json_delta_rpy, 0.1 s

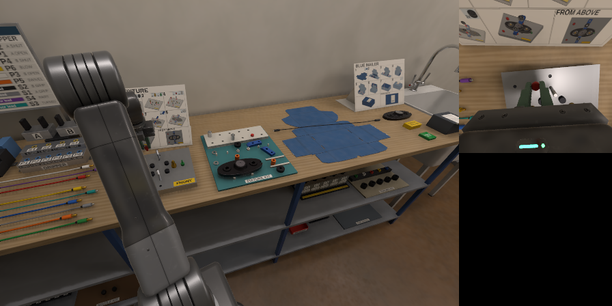R 690 -21 100, 21 -4 -98, -17 -99 1, 16. Camera -91 -38 627, 69 -35 -63, -45 -89 0

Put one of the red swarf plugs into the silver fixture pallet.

{"arm": {"position": {"x": -1.5, "y": 20.5, "z": -8.2}, "grip": 0.07}}
